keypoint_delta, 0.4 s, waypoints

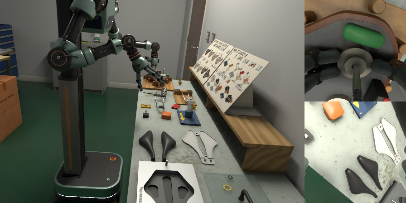R 24 349 1087, 55 83 -10, 69 -52 -50, 126, tips 0 -75 146, 12 74 147, -12 74 147. L 49 501 1837, 1 100 2, -28 -2 96, 36, tips 0 27 129, 12 -26 130, -12 -26 130. Base. Camera 557, 3 38 93, 100 -9 0

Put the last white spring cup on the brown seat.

R500500500i500500500m500500500 L500503500498500506502500495t500504500i500497500m500497500
